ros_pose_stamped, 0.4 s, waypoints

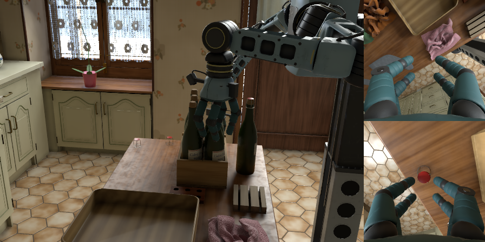R 371 -374 52, 1 1 -100, 37 93 1, 32, tips 18 -24 131, 19 24 131, -19 24 131, -19 -24 131. L 308 439 393, 0 0 -100, -52 -85 0, 38, tips 19 27 131, 19 -27 131, -19 -27 131, -19 26 131. Base. Camera 245 1291 724, 16 -93 -34, -98 -17 1
right_pose: {position: {x: 0.3709, y: -0.3745, z: 0.0523}, orientation: {x: 0.189, y: 0.982, z: 0.003, w: 0.002}}
right_gripper: {position: 0.0318}
right_thumb: {thumb_x: 0.0184, thumb_y: -0.0242, thumb_z: 0.1310}
right_index: {index_x: 0.0186, index_y: 0.0239, index_z: 0.1310}
right_middle: {middle_x: -0.0186, middle_y: 0.0242, middle_z: 0.1313}
right_ring: {ring_x: -0.0186, ring_y: -0.0239, ring_z: 0.1313}
left_pose: {position: {x: 0.3080, y: 0.4393, z: 0.3930}, orientation: {x: 0.962, y: -0.272, z: 0.000, w: 0.001}}
left_gripper: {position: 0.0377}
left_thumb: {thumb_x: 0.0187, thumb_y: 0.0267, thumb_z: 0.1314}
left_index: {index_x: 0.0186, index_y: -0.0273, index_z: 0.1308}
left_middle: {middle_x: -0.0186, middle_y: -0.0266, middle_z: 0.1308}
left_ring: {ring_x: -0.0186, ring_y: 0.0263, ring_z: 0.1307}
base: {forward: 0.0000, left: 0.0000, turn_left: 0.000}

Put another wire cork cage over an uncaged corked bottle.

right_pose: {position: {x: 0.3701, y: -0.3743, z: 0.0400}, orientation: {x: 0.191, y: 0.982, z: 0.004, w: 0.002}}
right_gripper: {position: 0.0322}
right_thumb: {thumb_x: 0.0184, thumb_y: -0.0245, thumb_z: 0.1310}
right_index: {index_x: 0.0186, index_y: 0.0242, index_z: 0.1315}
right_middle: {middle_x: -0.0186, middle_y: 0.0244, middle_z: 0.1315}
right_ring: {ring_x: -0.0186, ring_y: -0.0240, ring_z: 0.1315}
left_pose: {position: {x: 0.3074, y: 0.4398, z: 0.3927}, orientation: {x: 0.962, y: -0.272, z: -0.001, w: -0.002}}
left_gripper: {position: 0.0382}
left_thumb: {thumb_x: 0.0187, thumb_y: 0.0266, thumb_z: 0.1314}
left_index: {index_x: 0.0186, index_y: -0.0280, index_z: 0.1307}
left_middle: {middle_x: -0.0186, middle_y: -0.0265, middle_z: 0.1308}
left_ring: {ring_x: -0.0186, ring_y: 0.0260, ring_z: 0.1307}
